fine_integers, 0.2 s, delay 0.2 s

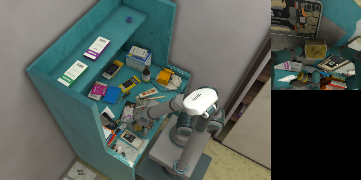R 333 59 38, 28 19 -94, -10 98 17, 76, tips 0 -48 179, 42 24 179, -41 24 179. Camera -73 701 1677, 29 -46 -84, -85 -53 -1
33325,5881,3784,-1049,28382,2618,7632,0,-4829,17921,4152,2385,17900,-4116,2412,17887

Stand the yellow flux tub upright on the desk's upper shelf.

33437,5980,3161,-1052,28350,2631,7663,0,-4826,17927,4190,2395,17908,-4142,2440,17895
